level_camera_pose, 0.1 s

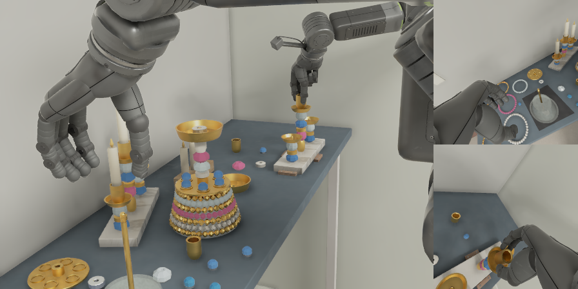R 220 339 1389, 1 100 0, -11 0 99, 29, tips 15 25 124, 24 69 125, 6 69 125, -10 42 56, -22 41 51. L -119 182 500, 8 98 18, 91 0 -41, 47, tips 15 -16 124, 21 -78 126, 4 -78 125, -12 -78 122, -27 -80 109. Base. Camera 518, -2 32 95, 100 5 0
R555585597501600500489500599029t500500500i500500500m500500500r500500500l500500500 L470545375508598518591500459047t500500500i500500500m500500500r500500500l500500500 B500500500

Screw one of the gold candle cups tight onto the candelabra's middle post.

R555585597500600500444500583035t500497500i500503500m500503500r501498504l500498505 L470545375508598518591500459048
